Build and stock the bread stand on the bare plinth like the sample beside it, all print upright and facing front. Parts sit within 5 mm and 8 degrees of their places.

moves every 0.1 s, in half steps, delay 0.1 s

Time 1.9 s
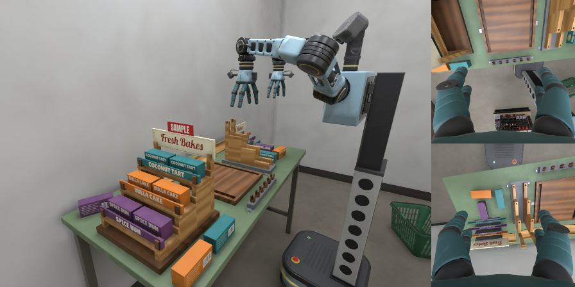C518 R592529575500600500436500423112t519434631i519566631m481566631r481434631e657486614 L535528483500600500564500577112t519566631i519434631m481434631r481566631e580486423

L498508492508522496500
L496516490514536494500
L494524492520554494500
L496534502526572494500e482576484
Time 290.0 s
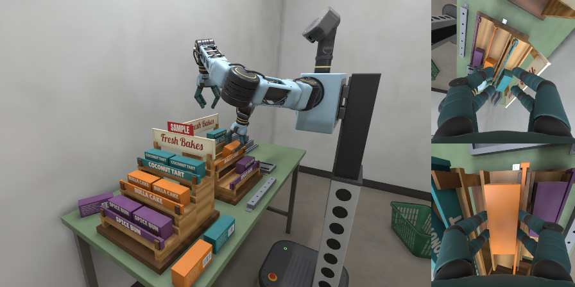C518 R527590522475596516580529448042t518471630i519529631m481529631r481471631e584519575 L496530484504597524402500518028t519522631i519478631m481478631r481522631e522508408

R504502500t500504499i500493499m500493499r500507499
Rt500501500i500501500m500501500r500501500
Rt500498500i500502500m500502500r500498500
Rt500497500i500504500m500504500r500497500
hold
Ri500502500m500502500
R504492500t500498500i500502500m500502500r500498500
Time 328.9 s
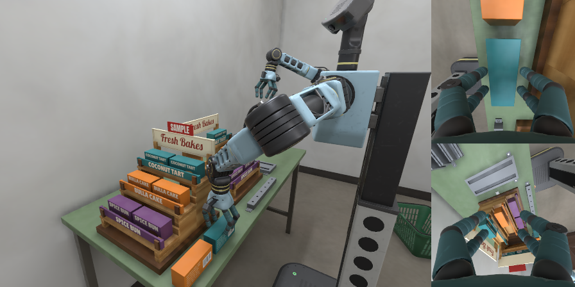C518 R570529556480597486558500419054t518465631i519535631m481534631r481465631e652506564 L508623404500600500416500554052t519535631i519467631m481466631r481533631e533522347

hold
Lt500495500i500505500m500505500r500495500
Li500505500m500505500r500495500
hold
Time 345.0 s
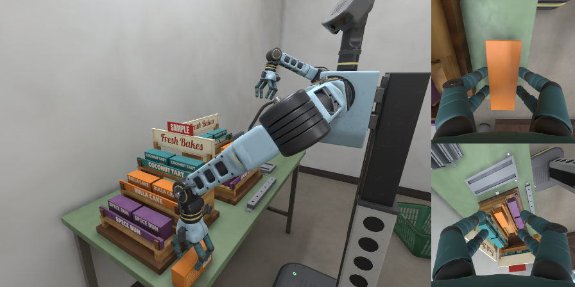C518 R570529556480597486558500419054t518465631i519535631m481534631r481465631e652506564 L488624372500600500584500446042t518529631i519471631m481471631r481529631e539519342

L502462500
L502434502
L504408502500502500500
L506382506500504500500
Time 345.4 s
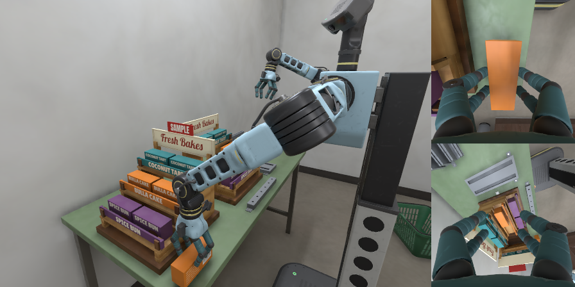C518 R570529556480597486558500419054t518465631i519535631m481534631r481465631e652506564 L488619372500600500584500446042t518529631i519471631m481471631r481529631e541518340

L508360510500510500500
L510348518500516500500
L514344526500524502500
L520346538500534502500e532496484
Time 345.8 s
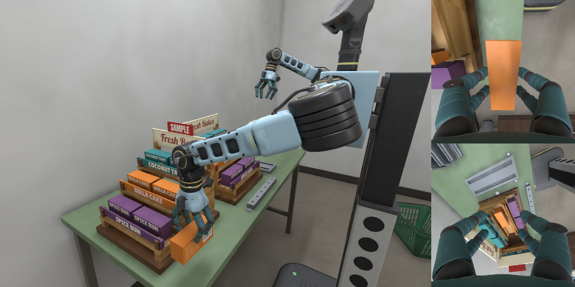C518 R570529556480597486558500419054t518465631i519535631m481534631r481465631e652506564 L489598373500600501582501442042t518529631i519471631m481471631r481529631e550515336

L528354550500546504500e520502492
L534370562502558504500e506506498
L538388572502566506500
L542408582502574506500
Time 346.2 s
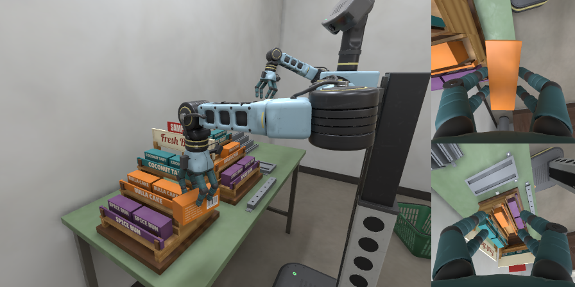C518 R570529556480597486558500419054t518465631i519535631m481534631r481465631e651506564 L492575381497600501567503425042t518529631i519471631m481471631r481529631e554515333

L544426586500578506500
L546442590500580506500
L546454592498582508500
L548464592498582508500
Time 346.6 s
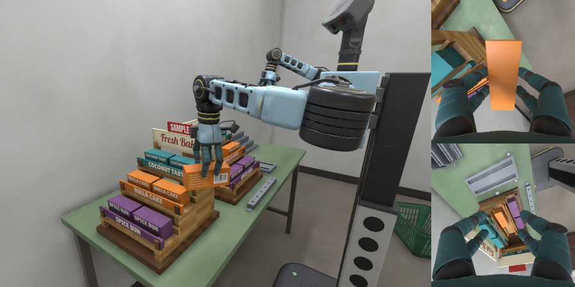C518 R570529556480597486558500419054t518465631i519535631m481534631r481465631e651506564 L498562394494600503530505405042t518529631i519471631m481471631r481529631e551515335

L548468592498584510500
L548474592498584510500
L546476592498582510500
L544478592498582510500
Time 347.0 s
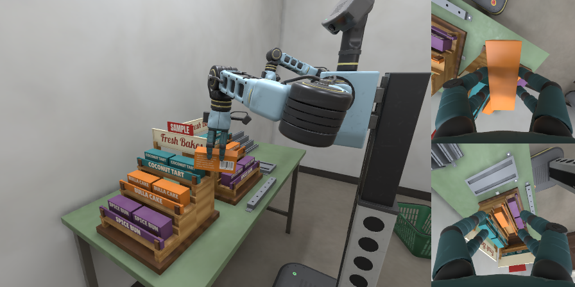C518 R570529556480597486558500419054t518465631i519535631m481534631r481465631e651506564 L506556409491599505484503401042t518529631i519471631m481471631r481529631e544514339

L542480594496582510500
L542484594496582512500
L540488598496582512500m500511498e432486570
L538490608494584512500i500514497m500504500e428482578
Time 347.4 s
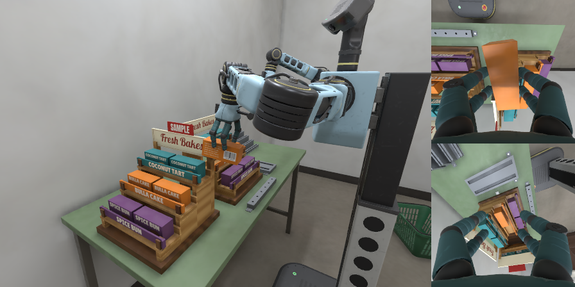C518 R570528555480597486558500419054t518465631i519535631m481534631r481465631e651506564 L512553423487599507442498418042t519529631i519471631m481477630r481535631e534513346

L539490616492584514500
L535494618492586514500
L529498618492586514500
L521504620492586514500
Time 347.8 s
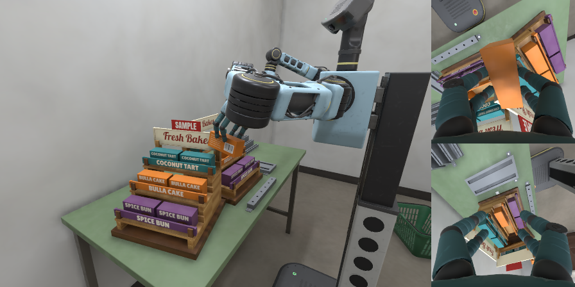C518 R570529556480597486558500419054t518465631i519535631m481534631r481465631e652506564 L516552441483598508411488456044t519530631i519470631m481479630r481541631e520510364

L515512632492586514500m500505498
L507520640490584514500
L497530646490582512500e471504618
L483546644490578512500e481508614
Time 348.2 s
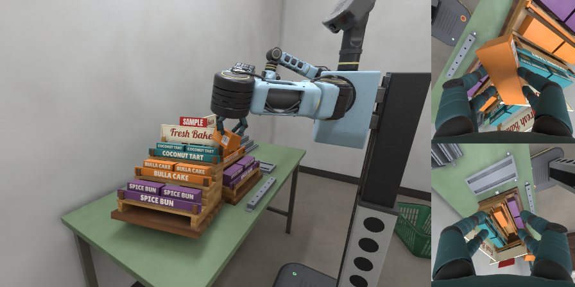C518 R570528555480597486558501419054t518465631i519535631m481534631r481465631e652506564 L517553457479597511402480492045t519529630i519468632m481481629r481541631e514509379

L471564638490572510500e488516610
L465590632490566510500e496528606
Re498504500 L471610624490558508500e500538602
L480622606494544508500
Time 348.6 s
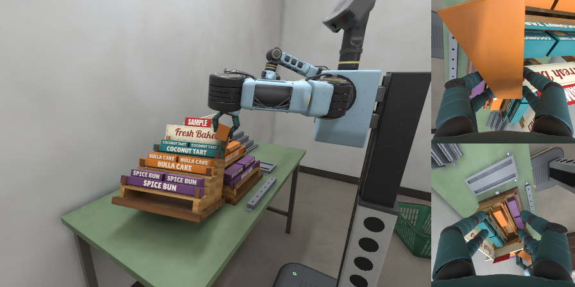C518 R569528555480597486558500419054t518465631i519535631m481534631r481465631e651505564 L512559478477596513409474531041t519533631i519476630m481480628r481538631e511510397

L484632582494530506500
L498500510498500500500
hold
hold
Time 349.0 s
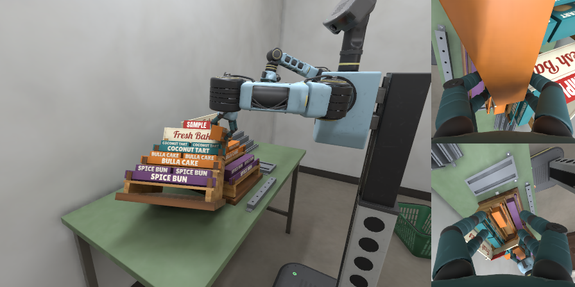C518 R570529555480597486558500419054t518465631i519535631m481534631r481465631e651506564 L510563484475596514412471538042t519530631i519472630m481477630r481536630e511512402

hold
hold
R504502504 L506506510
L504506508
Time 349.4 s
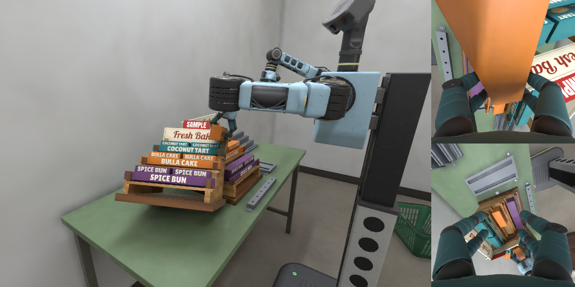C518 R570528555480597486558500419054t518465631i519535631m481534631r481465631e651506564 L509563484475596514412472538043t519528631i519470631m481475630r481534631e511511402

L504506508
L504504506
L504504504
hold
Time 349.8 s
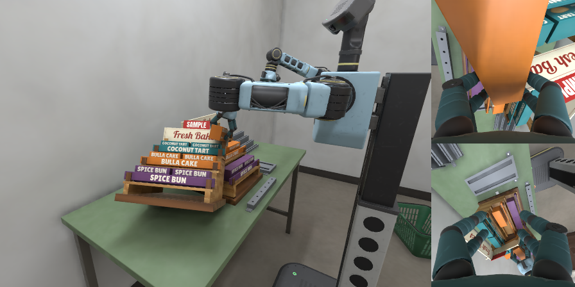C518 R570529555480597486558500419054t518465631i519535631m481534631r481465631e652506564 L509563484475596514412472539043t519528631i519470631m481475630r481534631e511511402

L502502502
L502502502500504500500
L502502500
L502502500
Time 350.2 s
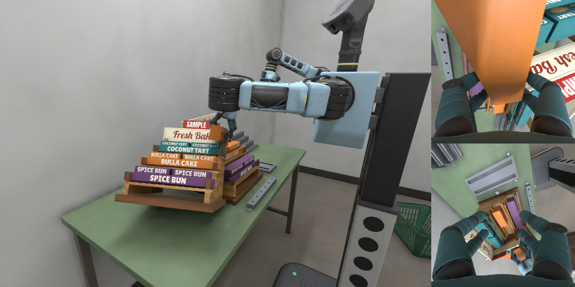C518 R570529555480597486558500419054t518465631i519535631m481534631r481465631e652506564 L509562483476596514412472539043t519528631i519470631m481475630r481534631e511511401

hold
hold
hold
hold
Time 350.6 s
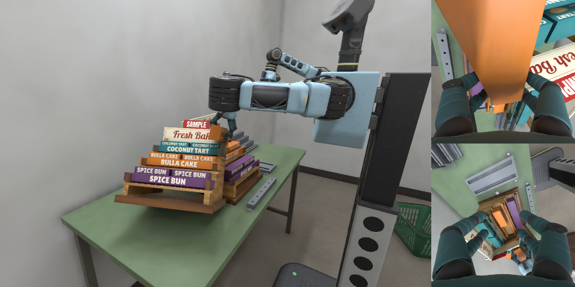C518 R570529555480597486558500419054t518465631i519535631m481534631r481465631e652506564 L509562483475596515413472539043t519528631i519469631m481475630r481533631e511511400

L502504502
L502502498500502498500
L500500492502502498500
L498500484504502498500
L498498478504502498500
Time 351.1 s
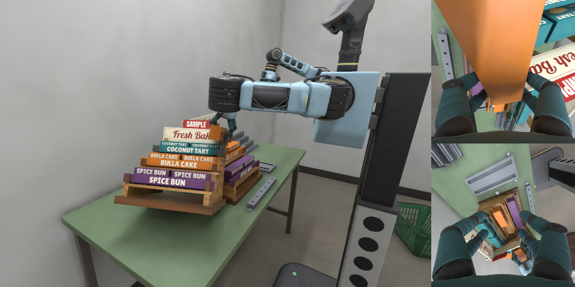C518 R570529556480597486558500419054t518465631i519535631m481534631r481465631e651506564 L509562481476596516413471539043t519528631i519469631m481474630r481533631e511511398

L498498474504502498500m500511497r500483497
L496498470506502498500
L494498466506502498500
L494500462506502496500
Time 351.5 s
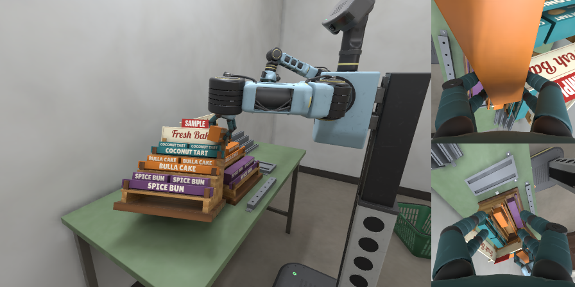C518 R570529555480597486558500419054t518465631i519535631m481534631r481465631e651506564 L508560476476595520412470538043t519528631i519469631m481475630r481533630e511512392

L494500460506502496500
L494500460506502496500
L494502460506502496500
L494502460506502496500
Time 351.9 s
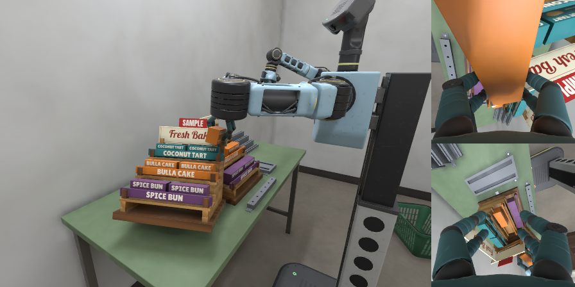C518 R570529555480597486558500419054t518465631i519535631m481534631r481465631e651506564 L507559469477594526412468536043t519528631i519469631m481475630r481533630e513513381

L496504460506502496500
L496506462506502496500
L496506462506502496500
L496506464504504496500
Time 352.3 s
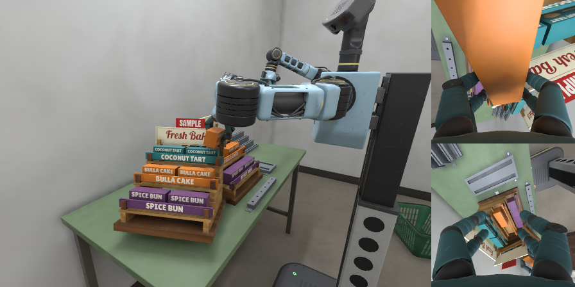C518 R570528555480597486558500419054t518465631i519535631m481534631r481465631e651506564 L505558460477592532412467533043t519528631i519469631m481475630r481533630e518514368

L496506466504504496500
L496508470504504496500
L498508472504502496500
L498508476504502496500
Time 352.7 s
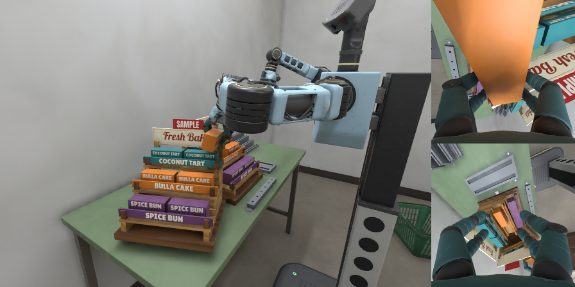C518 R570528555480597486558500419054t518465631i519535631m481534631r481465631e651506564 L504558454478591535412466532043t519528631i519469631m481474630r481533630e521514361

L498508478504504496500
L498508482
L500508486502504498500
L500508488502504498500
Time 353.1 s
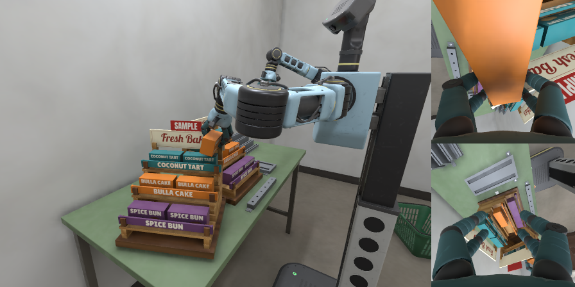C518 R570528555480597486558500419054t518465631i519535631m481534631r481465631e652506564 L503558448479590539411466531042t519527631i519469631m481474630r481532630e526515354

L500508492502504498500
L500508494502504498500
L500506490
L500504486502502498500
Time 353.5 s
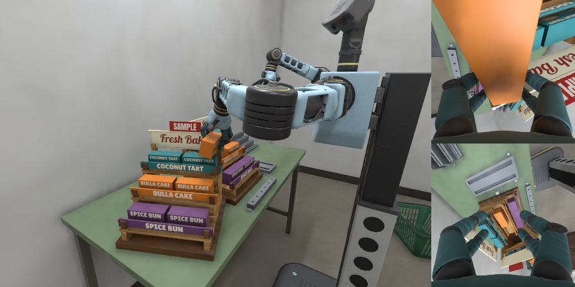C518 R570529556480597486558500419054t518465631i519535631m481534631r481465631e652506564 L502559447480589541411466531042t519527631i519469631m481474630r481532630e530515350

L500502482
L500500482
L498500482502500500500
L498500480
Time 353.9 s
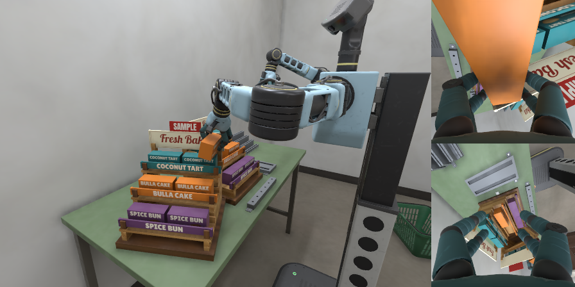C518 R570529556480597486558500419054t518465631i519535631m481534631r481465631e652506564 L502560444481589542411466532042t519527631i519469631m481474630r481532630e533515347

L498498478
L498492476
L498484476
L498482480
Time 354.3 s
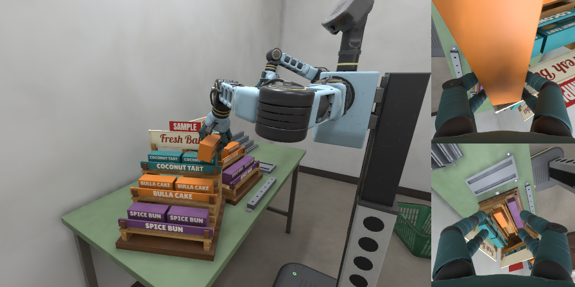C518 R570529556480597486558500419054t518465631i519535631m481534631r481465631e652506564 L501560441481588543411466532042t519527631i519469631m481474630r481532630e535515345

L500484486
hold
hold
L502496498
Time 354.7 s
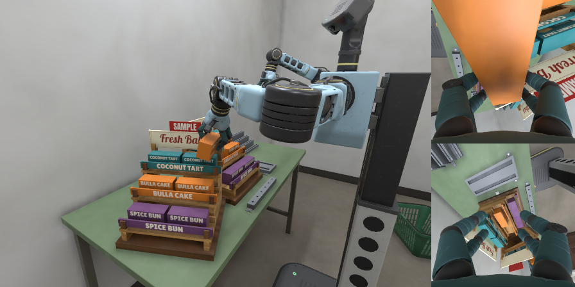C518 R570529556480597486558500419054t518465631i519535631m481534631r481465631e652506564 L501558439481589543411466532042t519527631i519469631m481474630r481532630e537515344

Lm500511498r500482497
hold
hold
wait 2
L502498498
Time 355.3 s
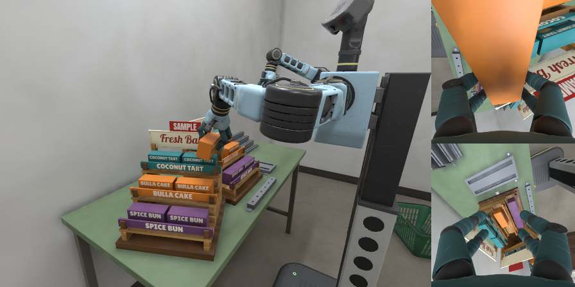C518 R570529556480597486558500419054t518465631i519535631m481534631r481465631e652506564 L501557439481589543411466532042t519527631i519469631m481474631r481532631e537515343

hold
L502498496
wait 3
L510488492
L516480486
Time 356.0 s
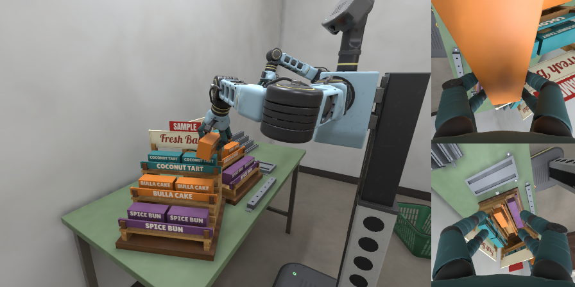C518 R570529556480597486558500419054t518465631i519535631m481534631r481465631e652506564 L501557438481589543411466532042t519527631i519469631m481474631r481532631e538515343

L518476482496506496500
L514482482494514490500
L514486478490524482500
L516490472488530474500
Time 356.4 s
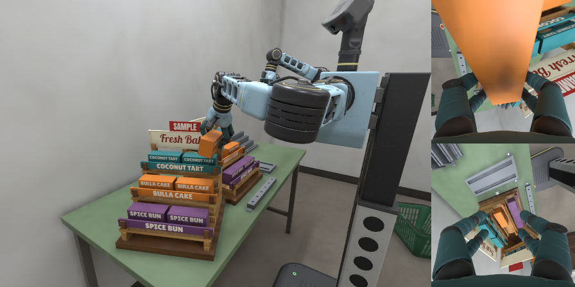C518 R570529556480597486558500419054t518465631i519535631m481534631r481465631e652506564 L503554436484589542412468534042t519527631i519469631m481474631r481532631e539514342

L530492468488528472500
L544492470490524476500
L564494486492518482500
L578502506494514486500
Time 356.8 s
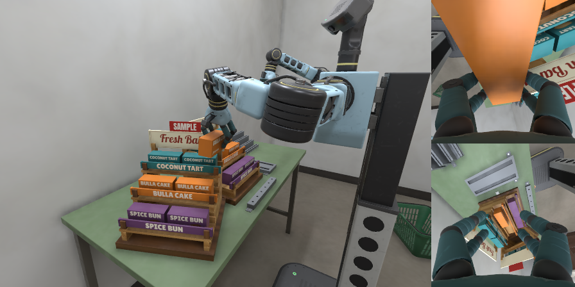C518 R570529556480597486558500419054t518465631i519535631m481534631r481465631e652506564 L507553432503593537415483549042t519527631i519469631m481474631r481532631e538514343

L584530522496512490500
L582560530498510494500
L572596528500508496500
L562620522502506498500
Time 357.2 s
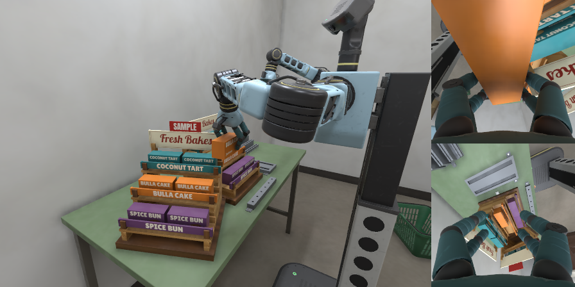C518 R570529556480597486558500419054t518465631i519535631m481534631r481465631e652506564 L520557434512593534418490556042t519527631i519469631m481474631r481532631e538514343

L552636516504504500500
L546644510504504502500
L538648506
L532652504502502502500
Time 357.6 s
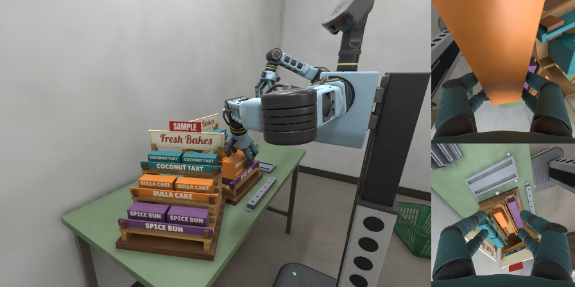C518 R570529556480597486558500419054t518465631i519535631m481534631r481465631e652506564 L528578437513593535419490558042t519527631i519469631m481474631r481532631e537517344

L524652502502502502500e468534530
L520652500e466538534
L514640496e466538540
L512624496500500504500
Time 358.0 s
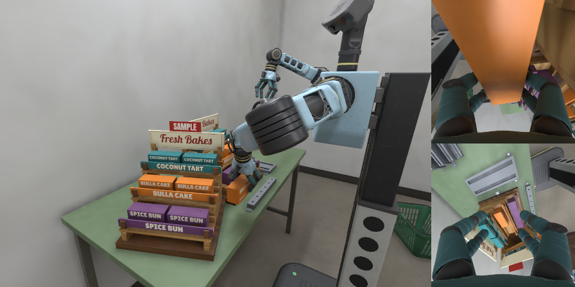C518 R570529556480597486558500419054t518465631i519535631m481534631r481465631e652506564 L533603439514592536420489559042t519527631i519469631m481474631r481532631e532523348

L508600496
L506574496
L504544498500500502500
L502522498
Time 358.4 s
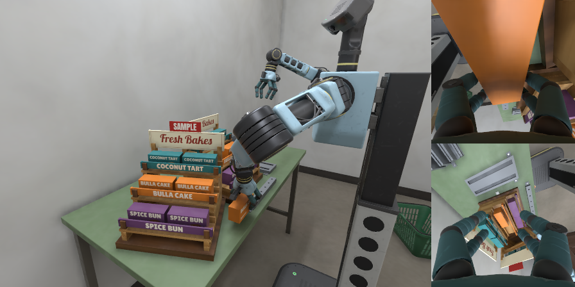C518 R570529556480597486558500419054t518465631i519535631m481534631r481465631e652506564 L534621438513592537420488559042t519527631i519469631m481474631r481532631e528528354

hold
hold
hold
hold
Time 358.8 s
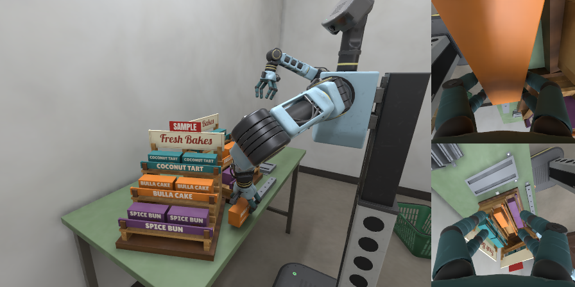C518 R570529556480597486558500419054t518465631i519535631m481534631r481465631e652506564 L534624438512592537420487559042t519527631i519469631m481474631r481532631e527530355

hold
L500498498
L498502494
L496504490
L494506488
L494506488
L494508490
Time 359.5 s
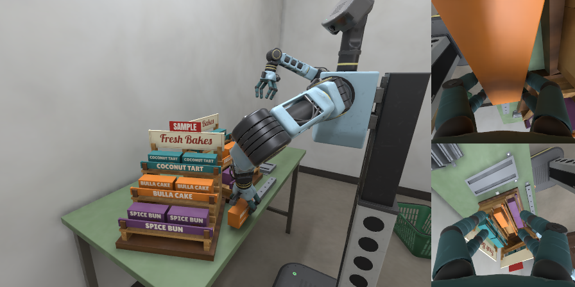C518 R570529556480597486558500419054t518465631i519535631m481534631r481465631e652506564 L533625437512592537420487559042t519527631i519469631m481474631r481532631e528530355

L494508490
L494508488
L496508490
L498510492
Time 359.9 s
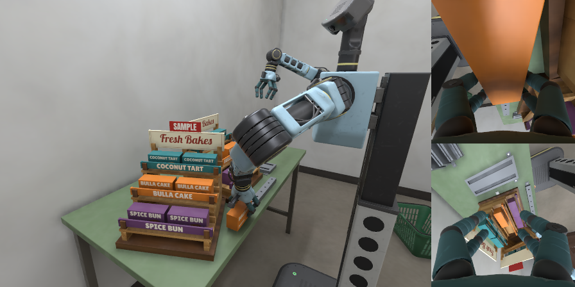C518 R570529556480597486558500419054t518465631i519535631m481534631r481465631e652506564 L532626436513592537420487559042t519527631i519469631m481474631r481532631e528530354

L500510496
L500512498
L500510500
hold
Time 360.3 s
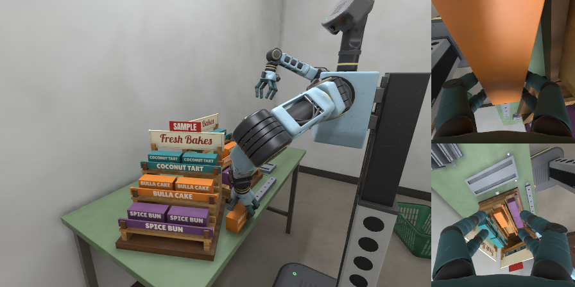C518 R570529556480597486558500419054t518465631i519535631m481534631r481465631e652506564 L532628435513592537420487559042t519527631i519469631m481474631r481532631e528530355

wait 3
Lt500497500i500508499m500506499r500491499
Lt500501500i500501500m500501500r500501500
Lt500502500i500498500m500498500r500502500
Lt500504500i500496500m500496500r500504500
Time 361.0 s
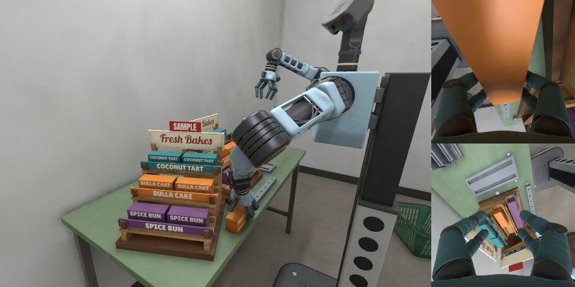C518 R570529556480597486558500419054t518465631i519535631m481534631r481465631e652506564 L531629435512592537420487559045t519529631i519468632m481473631r481534631e528531355

Lt500511500i500490500m500487500r500509500
L502500498t500511500i500490499m500487500r500510500
Lt500508500i500495499m500491500r500505500
Lr500500499
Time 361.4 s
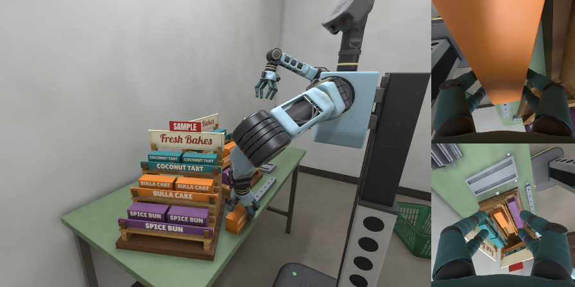C518 R570529556480597486558500419054t518465631i519535631m481534631r481465631e652506564 L531629435512592537420487559061t519537631i519461632m481464631r481540631e528531355

L500484496r500498500
L496456490i500501500
L492436486
L492436484
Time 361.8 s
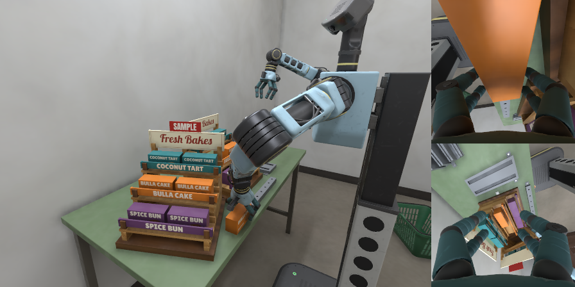C518 R570529556480597486558500419054t518465631i519535631m481534631r481465631e652506564 L531627434512592536420487559065t519540631i519459631m481460631r481541631e528529354

L494442486t500488500i500512500m500512500r500488500
L496446490500498498500
L502448494496490496500t500488500i500512500m500512500r500488500
L510450500492478496500t500488500i500512500m500512500r500488500
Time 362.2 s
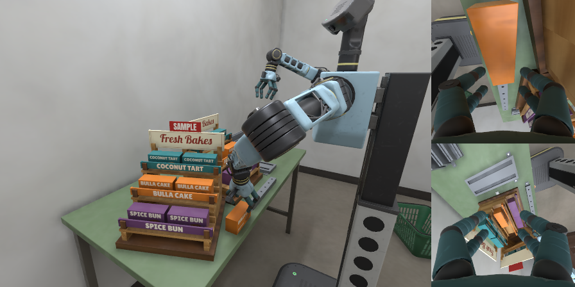C518 R570529556480597486558500419054t518465631i519535631m481534631r481465631e652506564 L530617432512592537420487559050t519532631i519466631m481467631r481534631e532524348

L518456502486462494500t500488500i500512500m500512500r500488500
L520464496482446492500t500490500i500512500m500511500r500488500
L514476484480434494500t500497499i500505499m500505499r500495499
L504490466482426496500t500497500i500503500m500504500r500496500
